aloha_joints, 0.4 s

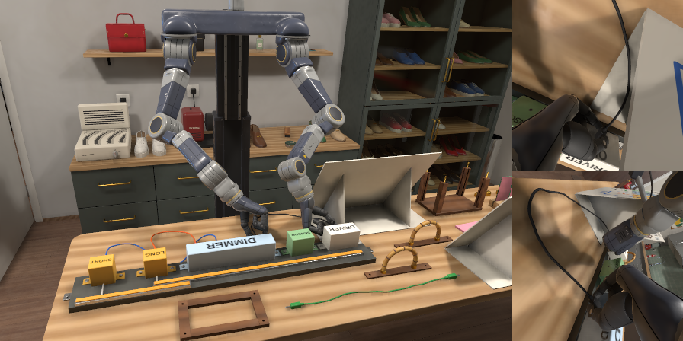R joints 13 41 -57 47 75 -43 -100, 594 -2 49, 46 7 -89, -9 100 3, 3, tips 19 36 123, 16 63 126, 7 45 63, -10 43 56, -22 41 51. L joints 22 46 -83 55 14 -70 -57, 570 247 44, 41 83 -38, -7 45 89, 4, tips 17 -33 124, 16 -60 125, 7 -45 63, -10 -43 56, -22 -41 51. Torso joints 711. Base. Camera 1536 -188 704, -90 17 -41, 17 98 3
[0.382, 0.796, -1.457, 0.952, 0.248, -1.228, -0.992, 0.05, 0.017, -0.033, 0.124, 0.016, -0.060, 0.125, 0.007, -0.045, 0.063, -0.010, -0.043, 0.056, -0.022, -0.041, 0.051, 0.225, 0.713, -0.987, 0.823, 1.303, -0.758, -1.742, 0.03, 0.019, 0.036, 0.123, 0.016, 0.063, 0.126, 0.007, 0.045, 0.063, -0.010, 0.043, 0.056, -0.022, 0.041, 0.051, 0.711, 0.000, 0.000, 0.000]

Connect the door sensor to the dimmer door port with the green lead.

[0.333, 0.803, -1.440, 0.987, 0.251, -1.292, -0.961, 0.13, 0.015, -0.027, 0.124, 0.015, -0.065, 0.125, 0.007, -0.044, 0.069, -0.010, -0.040, 0.064, -0.021, -0.039, 0.058, 0.310, 0.701, -1.056, 0.965, 1.235, -0.791, -1.624, 0.13, 0.016, 0.028, 0.124, 0.015, 0.066, 0.125, 0.007, 0.044, 0.072, -0.010, 0.041, 0.061, -0.021, 0.040, 0.058, 0.711, -0.001, 0.000, 0.000]
